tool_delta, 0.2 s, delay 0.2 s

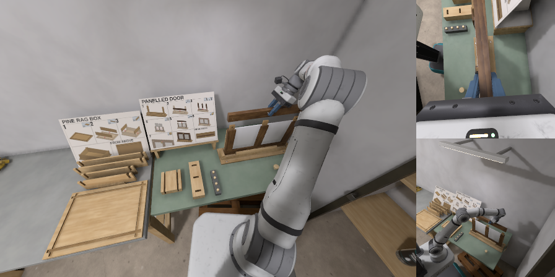R 321 440 597, -44 89 -9, -20 0 98, 22. Base. Camera 766, 0 73 68, 100 0 0

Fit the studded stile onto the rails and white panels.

R494479513500500500478
